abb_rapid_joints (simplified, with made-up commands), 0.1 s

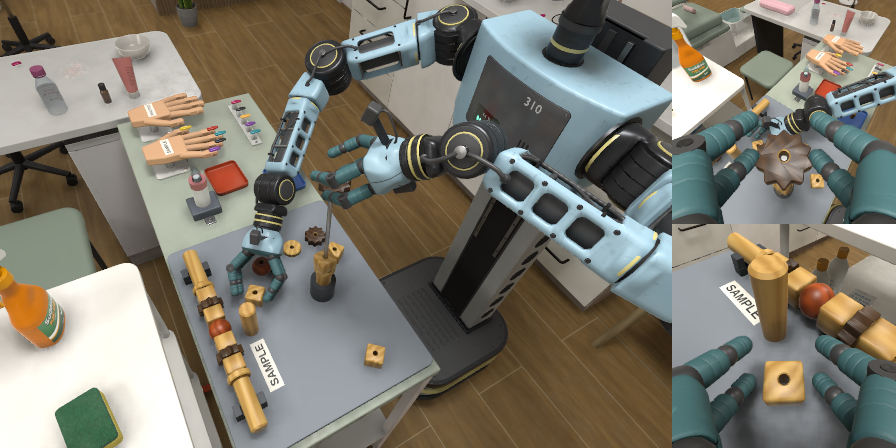R joints 69 33 -100 73 107 -10 58, 628 -54 53, 52 63 -57, 77 -64 0, 50, tips 19 -33 131, 19 33 131, -19 33 131, -19 -33 131. L joints 108 48 -91 121 82 -44 120, 486 -11 377, 48 -66 -58, -81 -59 0, 41, tips 19 29 131, 19 -29 131, -19 -30 131, -19 30 131. Torso joints 684. Base. Camera 732 381 825, -35 -52 -78, -87 48 7
T_ROB_R: MoveAbsJ [68.8,33.1,-100.5,73.0,107.0,-10.4,57.9], v10, fine, tool0;
T_ROB_R: g_MoveTo 50.5;
T_ROB_R: Set_thumb [18.6,-33.4,130.9];
T_ROB_R: Set_index [18.6,33.3,130.9];
T_ROB_R: Set_middle [-18.6,33.3,131.0];
T_ROB_R: Set_ring [-18.6,-33.1,130.9];
T_ROB_L: MoveAbsJ [107.8,47.5,-90.9,121.1,82.2,-43.6,119.8], v10, fine, tool0;
T_ROB_L: g_MoveTo 41.3;
T_ROB_L: Set_thumb [18.6,28.7,130.8];
T_ROB_L: Set_index [18.6,-28.8,131.1];
T_ROB_L: Set_middle [-18.6,-30.1,131.0];
T_ROB_L: Set_ring [-18.6,30.4,131.3];
Set_torso [684.2];
Set_base [0.0,0.0,0.0];

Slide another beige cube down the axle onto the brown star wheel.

T_ROB_R: MoveAbsJ [68.3,33.0,-100.1,72.7,107.0,-10.3,57.4], v30, fine, tool0;
T_ROB_R: g_MoveTo 34.8;
T_ROB_R: Set_thumb [18.6,-27.3,129.9];
T_ROB_R: Set_index [18.6,24.3,129.9];
T_ROB_R: Set_middle [-18.6,24.3,130.0];
T_ROB_R: Set_ring [-18.6,-24.1,129.9];
T_ROB_L: MoveAbsJ [106.4,46.7,-91.8,120.9,79.3,-42.4,121.2], v80, fine, tool0;
T_ROB_L: g_MoveTo 41.7;
T_ROB_L: Set_thumb [18.6,29.2,130.7];
T_ROB_L: Set_index [18.6,-29.2,130.8];
T_ROB_L: Set_middle [-18.6,-19.1,129.0];
T_ROB_L: Set_ring [-18.6,18.4,128.3];
Set_base [-0.1,-0.1,0.0];
